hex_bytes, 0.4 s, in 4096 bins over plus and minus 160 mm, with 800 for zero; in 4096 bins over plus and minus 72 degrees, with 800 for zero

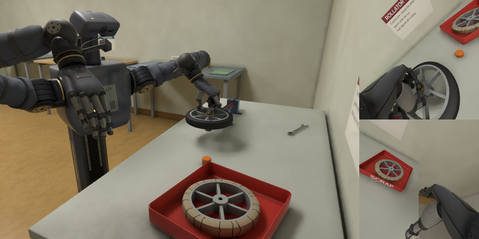R -196 211 547, 0 100 0, 66 0 -75, 96, tips 15 -12 123, 21 106 124, 4 106 125, -13 107 122, -28 104 102. L 116 320 950, 4 100 -3, -84 5 54, 9, tips 18 -30 106, 18 -65 108, 6 -43 74, -10 -40 66, -22 -39 60. Base. Camera 434, 0 35 94, 100 0 0

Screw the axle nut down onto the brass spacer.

8008008008008008000008008008008008008008008008008008008008008008007F67FD8038067BF322EB0800800800800800800800800800800800800800800800800800800
